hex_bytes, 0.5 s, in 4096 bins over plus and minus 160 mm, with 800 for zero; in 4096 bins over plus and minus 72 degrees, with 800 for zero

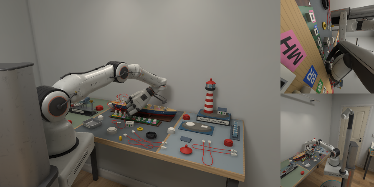R -90 504 1200, -67 68 29, -41 -1 -91, 0, tips 21 54 152, 26 84 157, 10 64 89, -14 61 79, -32 59 72. Base. Camera 534, -1 29 96, 100 2 0

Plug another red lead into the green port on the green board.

75D7FF75E818804847EA88317958277FF80F8017F67E38998037E787B8057E485F800800800
